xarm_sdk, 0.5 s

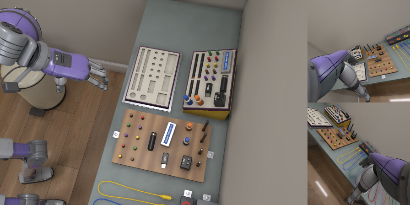R 361 -192 130, -10 0 -100, 100 0 -10, 96, tips 15 -12 123, 21 106 124, 4 106 125, -13 107 122. L 455 132 254, 0 0 -100, -100 0 0, 96, tips 15 12 123, 21 -106 124, 4 -106 125, -13 -107 122. Base. Camera 622 -196 914, 2 37 -93, 100 -9 -2
right.set_servo_cartesian([360.8, -191.8, 130.2, -174.3, 0.1, 90.0])
right.set_gripper_position(850)
right.move_thumb(14.9, -12.0, 123.1)
right.move_index(21.1, 105.6, 124.2)
right.move_middle(3.9, 106.3, 125.3)
right.move_ring(-12.6, 106.7, 121.6)
left.set_servo_cartesian([455.2, 131.7, 254.4, -179.9, 0.0, -90.0])
left.set_gripper_position(850)
left.move_thumb(15.0, 12.0, 123.1)
left.move_index(21.1, -105.7, 124.2)
left.move_middle(4.0, -106.2, 125.3)
left.move_ring(-12.6, -106.9, 121.5)
base.move(0.0, 0.0, 0.0)

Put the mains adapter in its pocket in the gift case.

right.set_servo_cartesian([361.4, -192.0, 129.7, -174.2, 0.1, 90.0])
left.set_servo_cartesian([456.2, 131.4, 253.7, -180.0, 0.0, -90.0])
base.move(79.0, 14.9, -9.6)
